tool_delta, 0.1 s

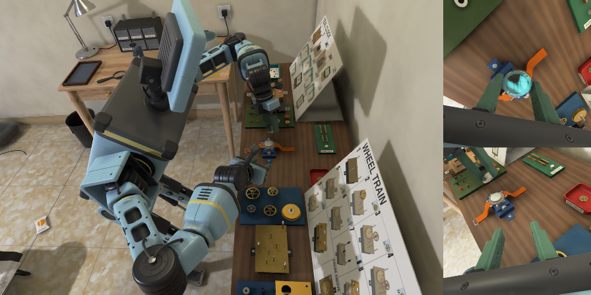R 33 778 668, 45 57 69, 84 1 -55, 40. L 92 800 871, 18 95 -25, 48 -31 -82, 42. Base. Camera 1747, -9 71 70, 99 13 0

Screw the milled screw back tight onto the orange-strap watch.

R499501498501500499500 L483511508517504457490 B500500500
